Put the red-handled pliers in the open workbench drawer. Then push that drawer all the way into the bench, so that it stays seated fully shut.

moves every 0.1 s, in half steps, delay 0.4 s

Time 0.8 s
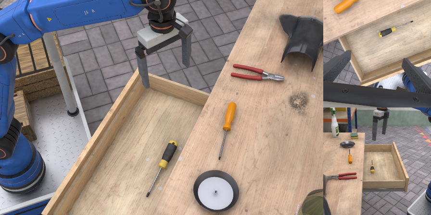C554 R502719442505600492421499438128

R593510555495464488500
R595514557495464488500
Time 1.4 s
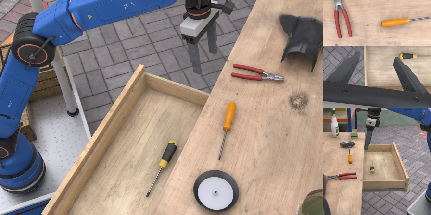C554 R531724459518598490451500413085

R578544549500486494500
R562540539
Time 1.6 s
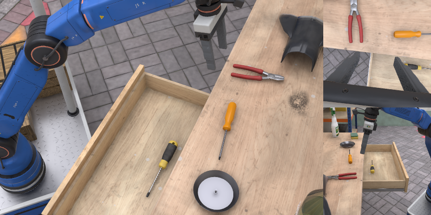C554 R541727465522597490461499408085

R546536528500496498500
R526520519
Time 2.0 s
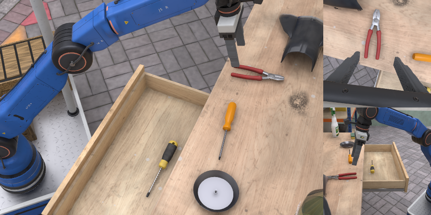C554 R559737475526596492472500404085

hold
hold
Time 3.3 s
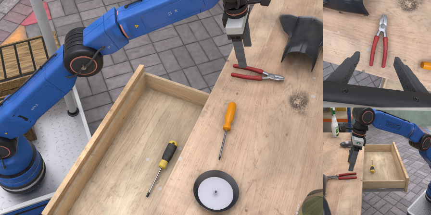C554 R561739476527596493472500404085

R535538484
R530538487
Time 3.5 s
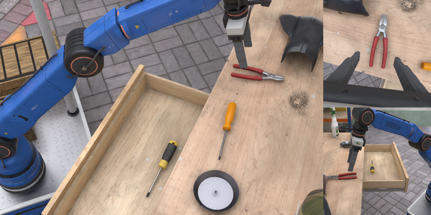C554 R564742475526596493472500404085

R521534491
R514532495
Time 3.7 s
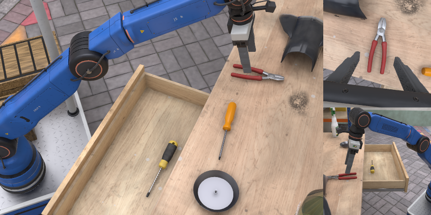C554 R567745473526596493472500404085

R509528498
R506524500
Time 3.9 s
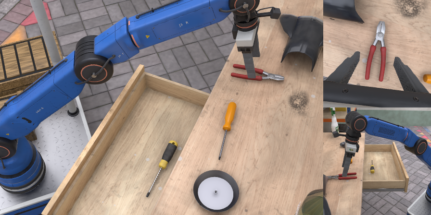C554 R570749472526596493472500404085

R502512499
hold
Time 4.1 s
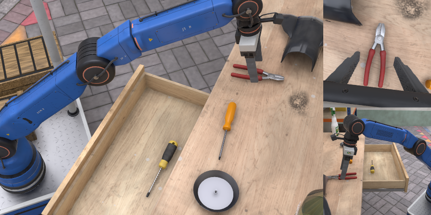C554 R572753471526596493472500404085

hold
R498496501498500500460
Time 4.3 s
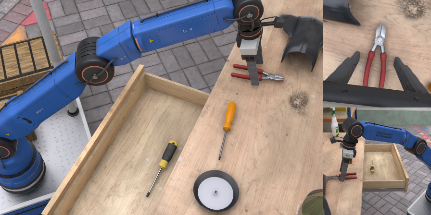C554 R573756471526596493472500404085

R498496501498500500460
R498496501500500500460
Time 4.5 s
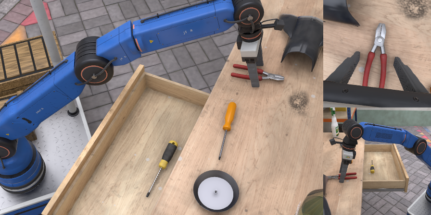C554 R573757471526596493472500404085

hold
hold
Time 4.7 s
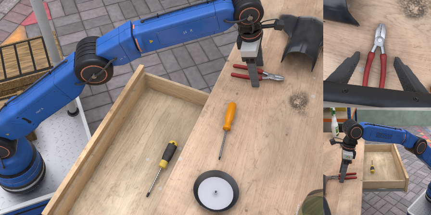C554 R573757471526596492472499404085

R498496501500500500460
R498496501500500500490
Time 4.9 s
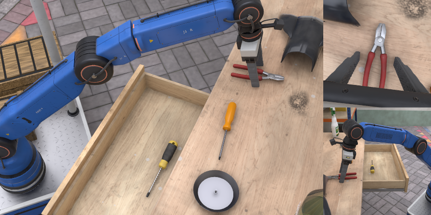C554 R573757471526596492472500404082

R498496501500500500490
R498496501500500500490
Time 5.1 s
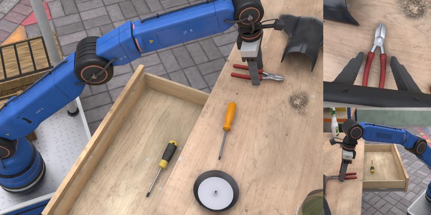C554 R573757471526596492472500404050

hold
hold
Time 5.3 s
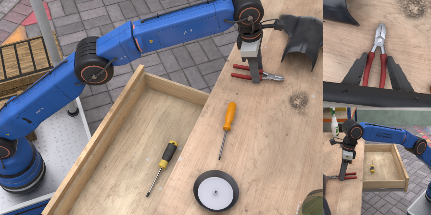C554 R573757471526596492472500404050

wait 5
R499496504
hold
hold
hold
R492476498499498496500
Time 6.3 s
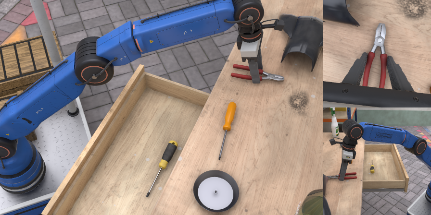C554 R573757471526596492472500404049

R484454496500498494500
R471426493500500492500
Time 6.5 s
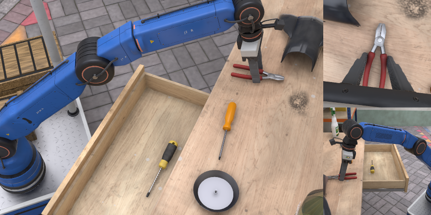C554 R573757471526596492472500404049

R459418492500500492500
R436422486
R417436479499498496500
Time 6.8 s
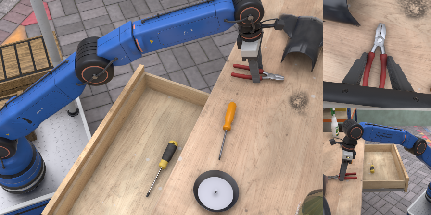C554 R573755471527596492473500404049

R400462472
R390480472500500500500
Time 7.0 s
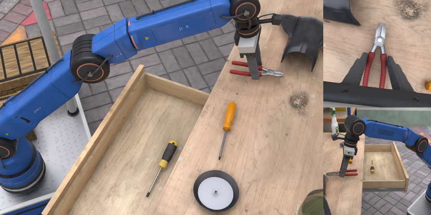C554 R569746469531595492473501404049

R386492471
R386494469501502504500
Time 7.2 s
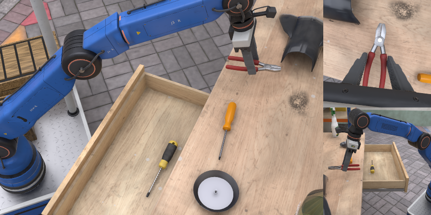C554 R561740467532594492473501404049

R384494469
R384494469499500506500
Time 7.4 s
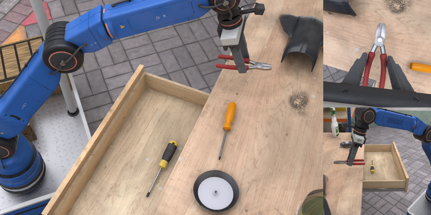C554 R553738465533594492474501404049

R384492470
R386494469499500504500
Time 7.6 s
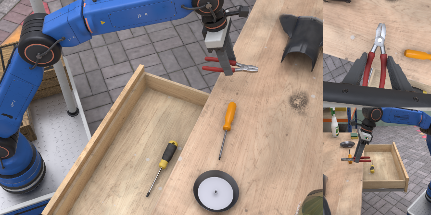C554 R539738461532594493473502404049

R384498469501502504500
R388508469
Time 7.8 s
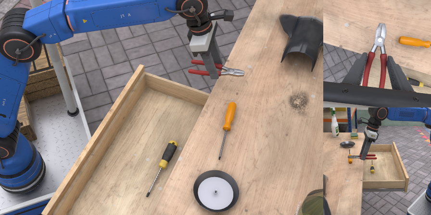C554 R531738459531595493473502404049

R397530474499500504500
R413556478499500504500
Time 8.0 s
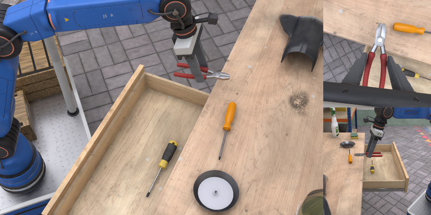C554 R519738455530595492473501404049

R442584485
R467600492
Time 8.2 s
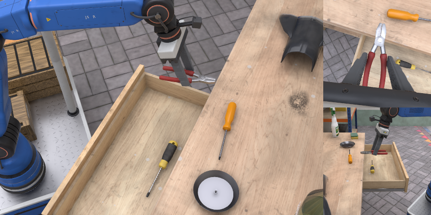C554 R508739452529595493473501404049

R486608498500500502500
R494608500
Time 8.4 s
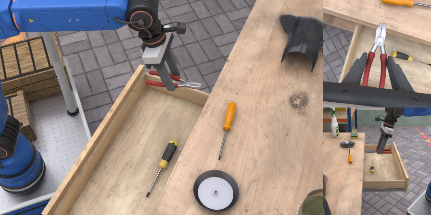C554 R498743449529596492473500404049

R498604501
R498594501
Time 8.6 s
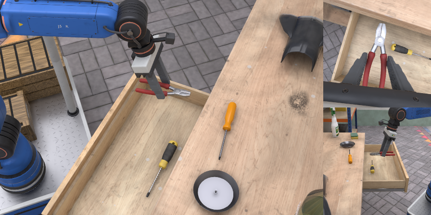C554 R493755448528596492473500404049

R498572501
R498550501
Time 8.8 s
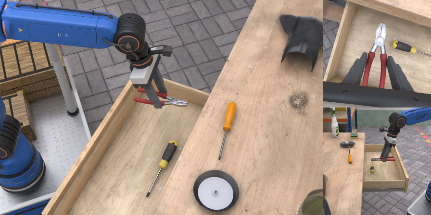C554 R492764448527596492473500404049

R498524501
hold
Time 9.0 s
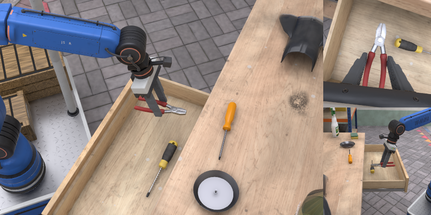C554 R492777447527596492473500404049

hold
hold
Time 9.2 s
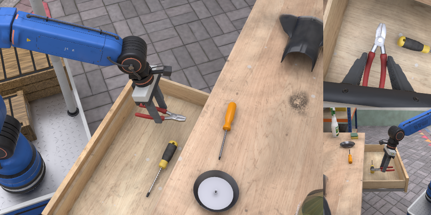C554 R492782448527596492473500404049

R500510500
R500526500
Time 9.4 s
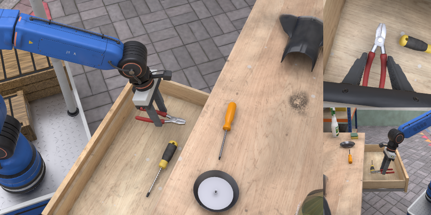C554 R492785448527596492473500404049

R500538502500502502500
R500536502
R500530502
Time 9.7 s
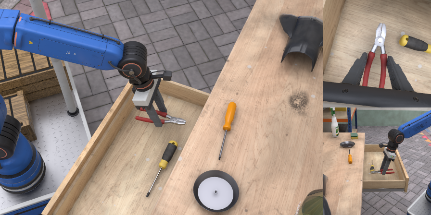C554 R492785448527596492473500404049

R498520501
R498512501
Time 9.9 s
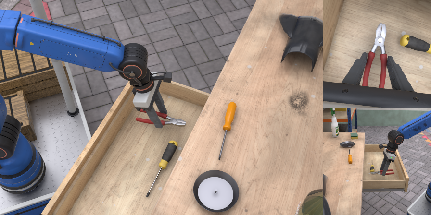C554 R492790448527596492473500404049

R500510502500500500522
R500506500
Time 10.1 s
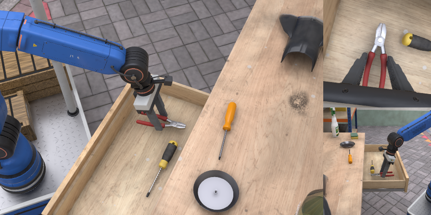C554 R492793448526596492472500404049

hold
hold
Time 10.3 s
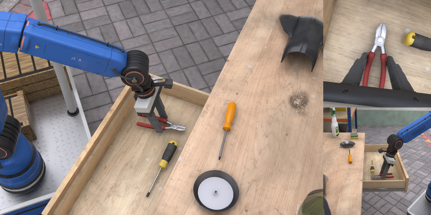C554 R492795448526596492472500404049

hold
hold
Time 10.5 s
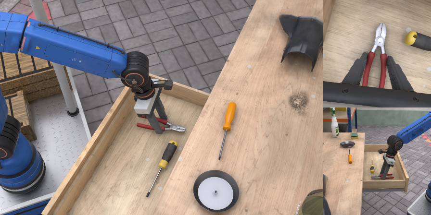C554 R492796448526596492472500404049

hold
hold
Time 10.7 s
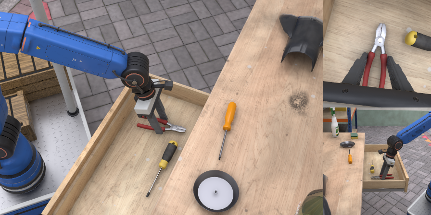C554 R492796448526596492472500404055

R497478503
R495454503500500498500
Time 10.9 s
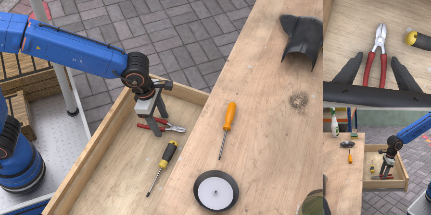C554 R492796448526596492472499404071

R493424504499500496500
R488408505500500494460
R483394508500500494460
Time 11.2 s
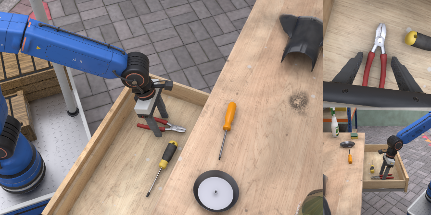C554 R492794448526596492472499404071

R479388509500500494460
R461396515498502491500
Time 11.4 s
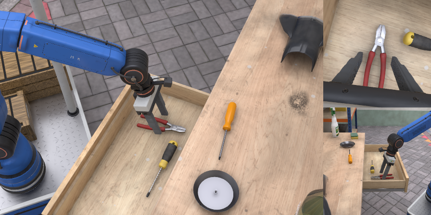C554 R491789448527596492472500404071

R439412522497504489460
R416438528495506486469
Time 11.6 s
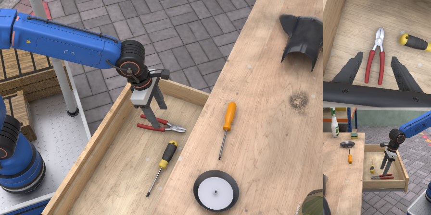C554 R490776449530595492472500404059

R403466531494508484500
R397486534494510484500
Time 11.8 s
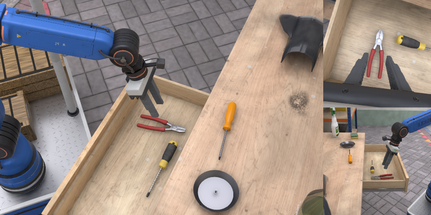C554 R485766450533594491471501404031

R392496535496510484500
R392500535495508486500
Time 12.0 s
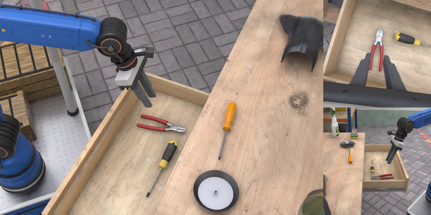C554 R479761452536592489470500405026

R394504535495508486500
R401520531495508488500
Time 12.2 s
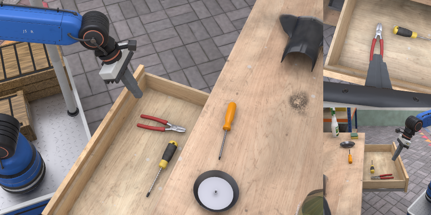C554 R469760455542590485467500406000

R415544526495508488500
R446574517
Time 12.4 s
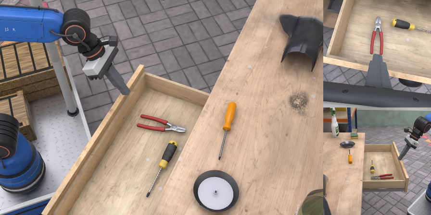C554 R458760459546587482464500407000

R479596509499502498500
R509600498
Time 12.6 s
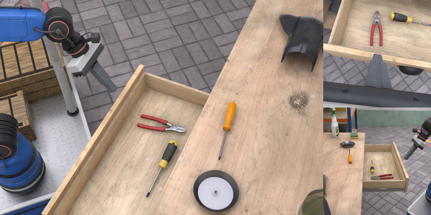C554 R445763462551583478460500408000

R523586491
R534556486
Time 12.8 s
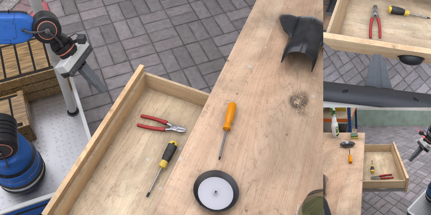C554 R441768463553582477459500409000

R537526485
R525506490
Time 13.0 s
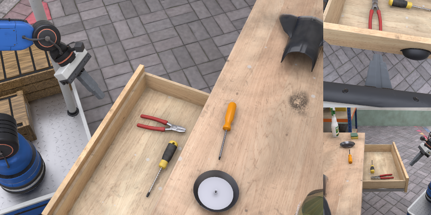C554 R442781463552582476459500409000

hold
hold
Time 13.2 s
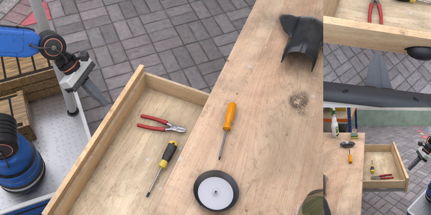C554 R446787461552582476459500409000

hold
hold
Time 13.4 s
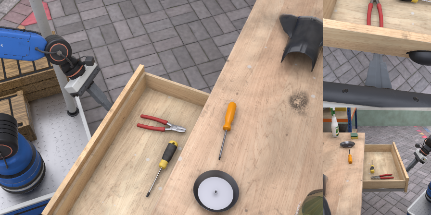C554 R448787460552582476459500409000

hold
R503500503
hold
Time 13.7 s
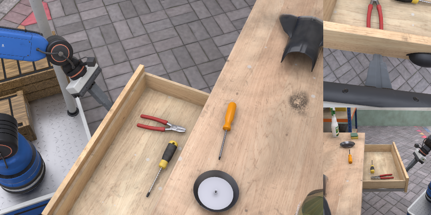C554 R448787460552582476459500409000

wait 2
R509496496499500498500
R521494491499502496500
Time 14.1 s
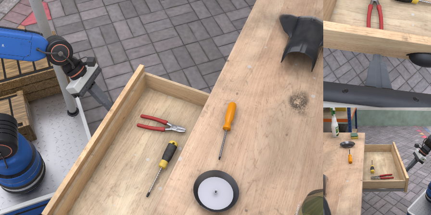C554 R448787460552582476459500409000

R528496487499502496500
R532496488497500495500
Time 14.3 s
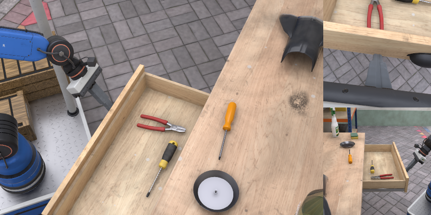C554 R448787460552582476459500409000

R542496482496500493500
R555498477494500490500
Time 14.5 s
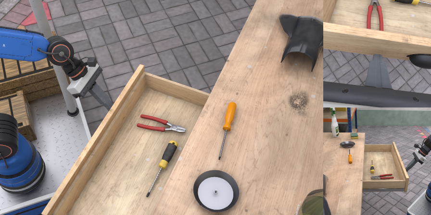C554 R451787459553581476458501409000

R569498470495500488500
R579498464493500486500
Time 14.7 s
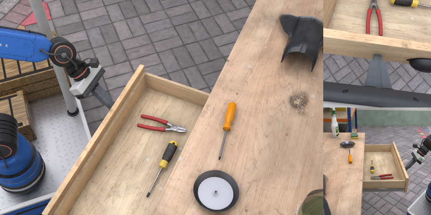C554 R454787458555580475458500409000

R588498461492500483500
R591498459492500483500
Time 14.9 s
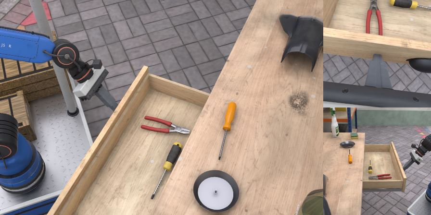C554 R459787455557578474458500409000

R593498460492500483500
R593498458492500483500
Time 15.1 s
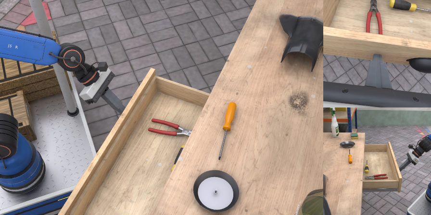C554 R468787451561574472458500409000

R593498458492500483500
R591498459492502483500
